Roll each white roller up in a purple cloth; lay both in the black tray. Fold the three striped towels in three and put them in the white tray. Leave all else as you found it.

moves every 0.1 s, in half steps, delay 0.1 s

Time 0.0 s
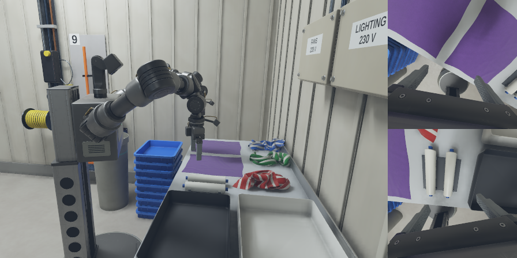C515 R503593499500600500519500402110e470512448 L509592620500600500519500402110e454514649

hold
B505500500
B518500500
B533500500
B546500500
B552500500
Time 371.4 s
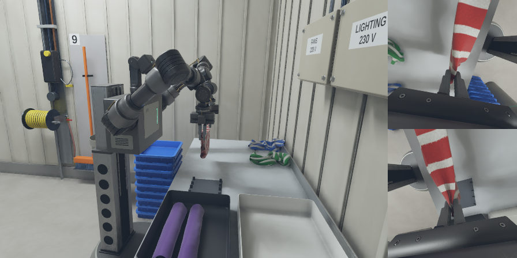C515 R510587530500600500598500480008e476503477 L522587593500600500402500520010e516501652

R498500498 B500500448
R498500498500502500500 L498498498 B500500442
B500500435
B500500430
B500500426
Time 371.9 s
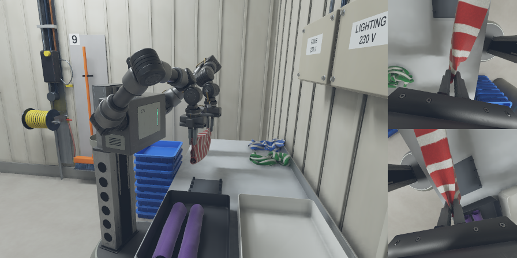C515 R496587511500600500591500459008e451503465 L522587569500600500409500541010e529501626

B500500421
B500500419
B500500418
R498498500500500500490 L498500498 B500500418
B500500417
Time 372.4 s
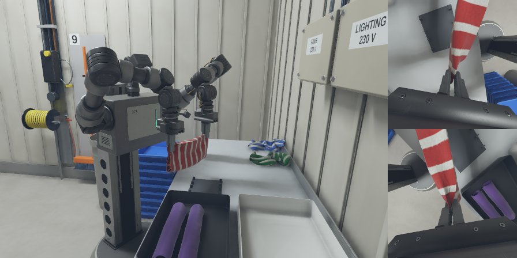C515 R471587489500600500575500434005e414503459 L513587537500600500425500566010e537501589

B500500419
B500500423
R500500500 B500500428
B500500433
L502500502 B500500439
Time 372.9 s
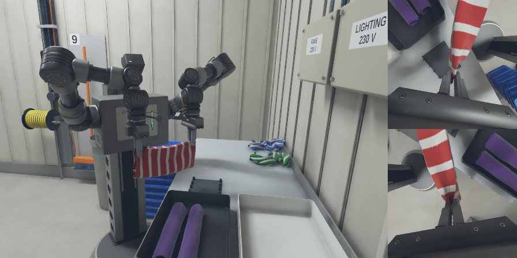C515 R441587476500600500553500415005e379503463 L495587510500600500447500585010e533501554

B500500445
L502500502 B500500452
R502500502 B500500461
B500500470
L502498502 B500500479
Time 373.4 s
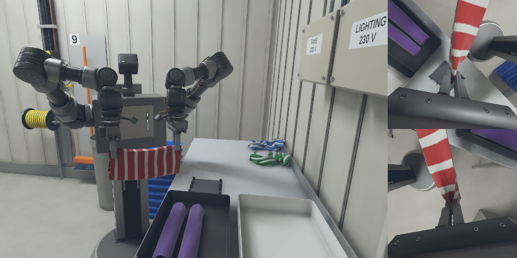C515 R422587472500600500537500407005e360503470 L480587496500600500463500593010e527501534

B500500488
R502498500 L502500502 B502500496
B510500500
B521500501
B533500501
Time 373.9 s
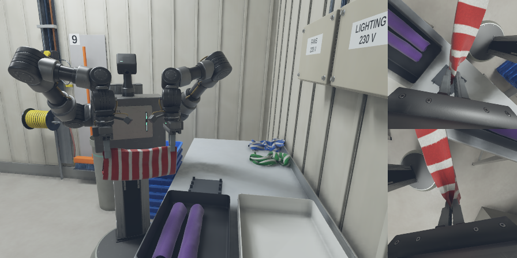C515 R419586470500600499534499406005e359503467 L479586492500600500466500594010e528501528

R502504492502500500500 B543500501
B552500500
B558500500
B564500500
B567500500
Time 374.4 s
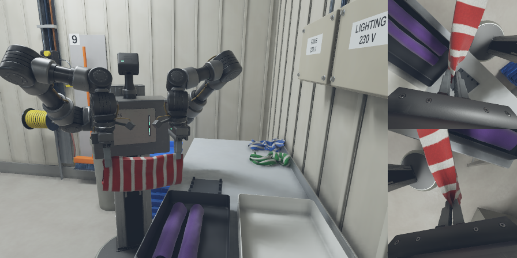C515 R428587445500600500535500406005e368503440 L487587467500600500465500594010e537501501

B567500500
B565500500
B561500500
B554500500
B546500500
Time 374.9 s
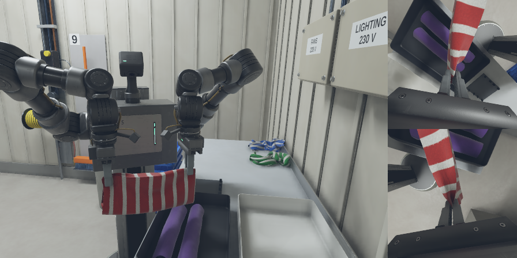C515 R439587412500600500535500406005e379503408 L499587434500600501466499594010e547501469

B536500500
B526500500
B514500500
B504500503
B500500512
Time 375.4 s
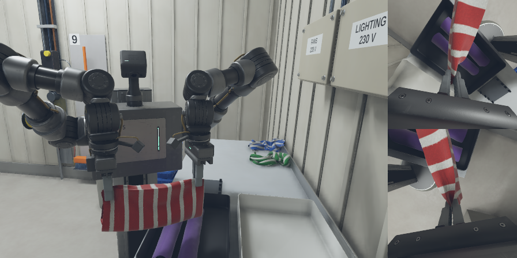C515 R444587397500600501535501406005e383503397 L504587420500600501465499594010e551501458

B499500525
R504500500 L504500500 B499500537
L506502500 B500500549
L504500502500498500500 B500500558
R502500502 B500500567
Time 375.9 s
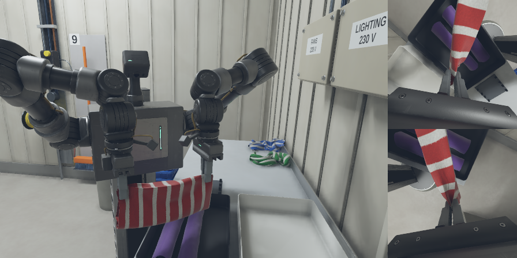C515 R458587400500600500546500411005e400503391 L514587430500600500454500589010e558501476

B500500572
R500498502500498500500 L500500502 B500500576
B500500577
L502500502 B500500576
B500500574
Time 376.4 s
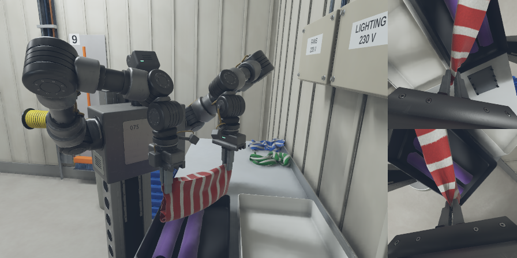C515 R487587410500600500569500428005e434503385 L533587454500600500431500572010e562501511

B500500569
B500500561
L498500498 B500500551
B500500542
B500500529
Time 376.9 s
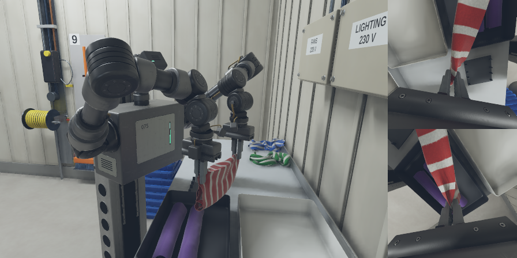C515 R508587425500600500584500445005e461503388 L543587478500600500416500555010e559501538

R498500498 B500500517
R496500498 L498498496
hold
R498500498
hold
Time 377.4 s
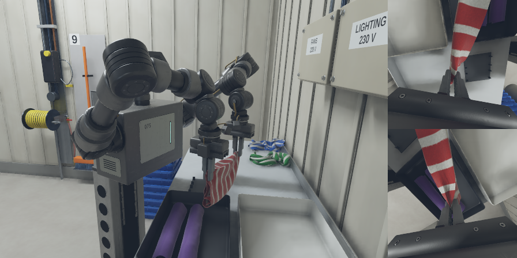C515 R512587427500600500586500449005e464503388 L544587482500600500414500551010e558501541

hold
hold
hold
hold
hold
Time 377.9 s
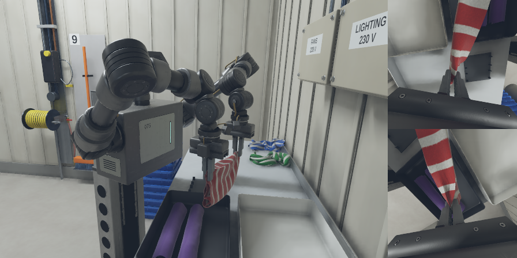C515 R512587427500600500586500449005e464503388 L544587482500600500414500551010e558501541

hold
hold
hold
hold
hold
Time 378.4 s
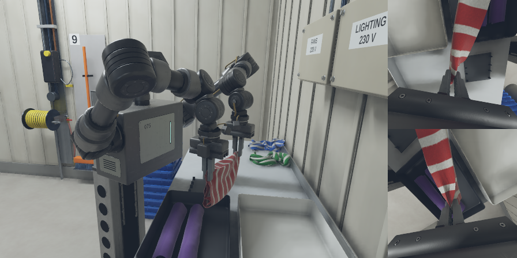C515 R512587427500600500586500449005e464503388 L544587482500600500414500551010e558501541

R508500492500498500500 L504500494500498500500
R519500485500496498500 L512500486500496498500
R535500471500494496500 L523500477500494496500
R547500458498492494500 L531500467498492494500
R562500446498488492500 L539500457498490492500
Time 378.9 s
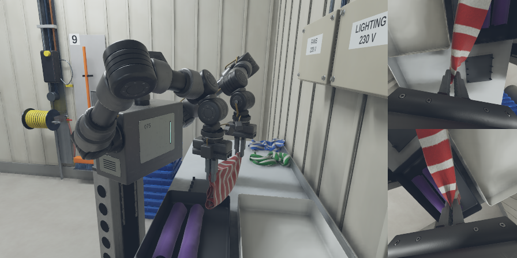C515 R517587423501600501587499452005e466504388 L547587478501600500412501548010e557501537

R572500440496486492500 L546500452496488490500
R582500435496486490500e522508513 L552500448496486490500
R586500433496486488500e526508515 L556500448496484490500
R588498435496484488500 L556500448496484490500
R586498437494486488500 L556500450496486488500
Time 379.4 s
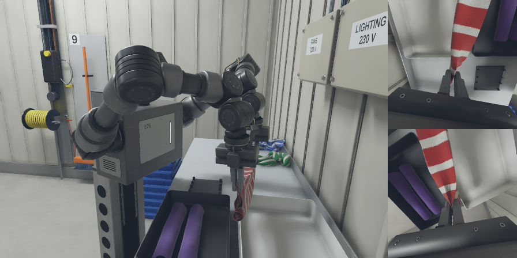C515 R536587408509600499592491462005e472507391 L560587466509600499408509537010e556503526

R582500443494486488500 L554500456496488488500e485506459
R578500451494488488500 L551500462496488488500e487506466
R575504461496488486500 L551502468494488488500e491508472
R575508467494490486500 L551508472494490488500
R577518469495490484500 L553518474494490486500
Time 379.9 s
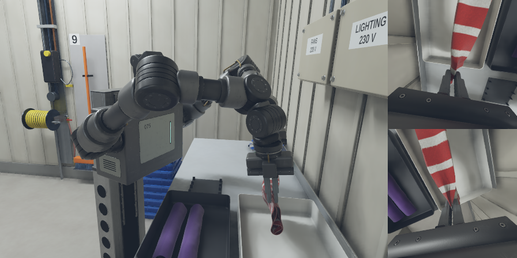C515 R557587395519598498595481474005e481513396 L574587456519598497405519526010e553506517

R579524469495490482500 L555526474494490486500
R579532469495490482500 L557532476495490484500
R575536471493490482500 L555536476495492484500
R567540476493492482500 L547538480494492486500
R559540480495494484500 L541540483496494488500
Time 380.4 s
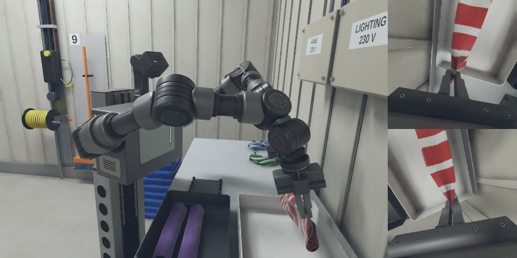C515 R576595387533594495593467483005e490525399 L588595449532595495407532517010e555514511

R543540485496496488500 L528538487496496492500
R528540491498496492500 L518538493498498494500
R514540494 L510536496498498496500
R504540500 L502536498e506516492
R500540500500500498500 L500536500e506516494
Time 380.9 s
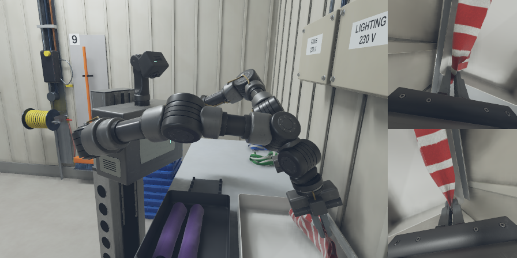C515 R584605384539592494591460487005e494534398 L594605447537593494408538514010e557520508

R500542500 L498536502e508518496
R500542500 L498536502e508522496
R498538502 L498536500e508520496
R494536502 L496536502500500502500e508522494
R490532502 L490532502500500504500e506518494
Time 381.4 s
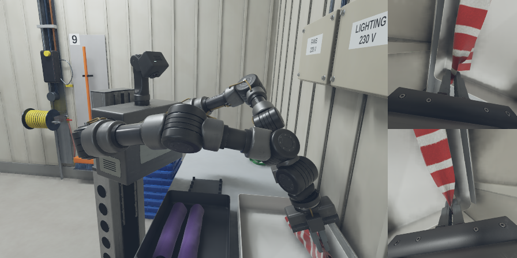C515 R584616384540591494590460487005e494539395 L593614447537593494408538514010e559525506

R482532503500500502500 L480532503502500506500
R474528505 L472530505502500510500
R470526505500500502500 L466530507502500512500
R468526505500500502500 L466530507502500512500
R468526505500500504500 L468528505502500512500
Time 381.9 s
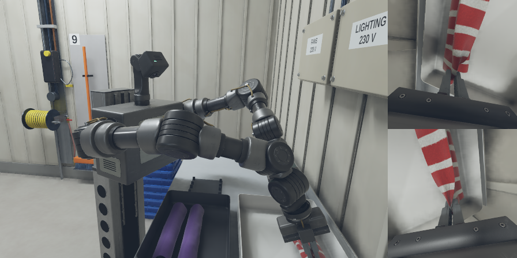C515 R578623385539592494591461486005e491541390 L587623448530595495406530514010e561530506

R472524505502500504500 L470526505502500512500
R474524503 L472526505502500512500
R476522505500500502500 L474524505502500512500
R478522503500500502500 L474524503502500514500
R478522505500500504500 L476524503504500514500
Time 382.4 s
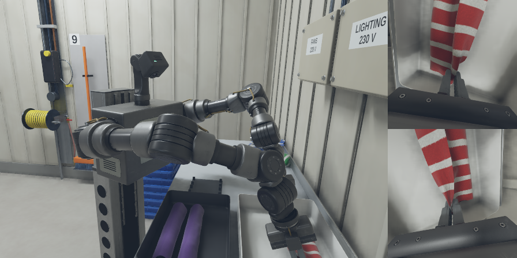C515 R571629386537593494592463486005e488542386 L580629449520598497403520514010e563534506

R478524503 L478524505504500514500
R480520503500500502500 L478520503502500514500
R482518503502500502500 L480518503502500512500
R486514504 L484516503502500510500
R488510502 L488512502502500508500
